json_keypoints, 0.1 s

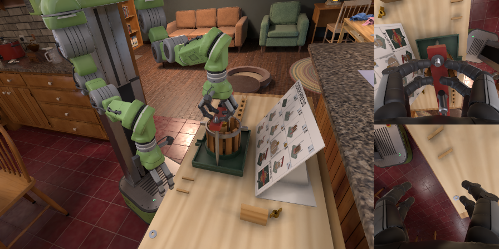R 534 -288 131, -1 -1 -100, 99 -15 -1, 101, tips 18 -58 147, 18 58 147, -18 59 147, -18 -58 147. L 611 -22 255, 0 4 -100, -98 -20 -1, 22, tips 18 21 131, 18 -17 132, -18 -13 130, -18 14 130. Base. Camera 956 -526 668, -58 58 -58, 75 65 -11
{"right": {"points": [535.9, -286.9, 250.7, 474.8, -278.9, 131.4, 594.1, -296.4, 130.1], "thumb": [18.4, -58.3, 146.9], "index": [18.4, 58.3, 146.8], "middle": [-18.4, 58.8, 147.0], "ring": [-18.4, -58.4, 146.9]}, "left": {"points": [611.2, -26.4, 375.1, 590.3, -26.1, 255.1, 631.4, -17.5, 255.3], "thumb": [18.3, 20.7, 131.1], "index": [18.4, -17.3, 131.6], "middle": [-18.4, -13.4, 129.8], "ring": [-18.4, 13.6, 130.0]}, "base": [0.0, 0.0, 0.000]}

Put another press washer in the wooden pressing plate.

{"right": {"points": [567.7, -347.5, 233.3, 514.6, -342.3, 113.2, 620.4, -359.0, 113.5], "thumb": [18.4, -54.3, 146.9], "index": [18.4, 47.3, 146.8], "middle": [-18.4, 47.8, 147.0], "ring": [-18.4, -47.4, 146.9]}, "left": {"points": [611.2, -18.2, 404.1, 584.2, -19.2, 284.1, 637.3, -7.7, 284.3], "thumb": [18.3, 25.7, 131.1], "index": [18.4, -25.3, 131.6], "middle": [-18.4, -24.4, 130.8], "ring": [-18.4, 24.6, 131.0]}, "base": [0.2, 0.0, 0.000]}
